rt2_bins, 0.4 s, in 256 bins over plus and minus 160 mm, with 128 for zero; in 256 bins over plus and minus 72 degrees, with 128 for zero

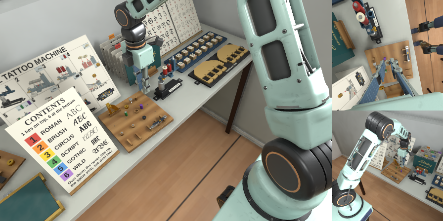R 563 -61 144, 0 1 -100, -100 5 0, 19. Base. Camera 78 279 682, 48 -44 -76, -72 -69 -5

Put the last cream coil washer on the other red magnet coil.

0 138 57 145 128 128 130 255 128 128 128
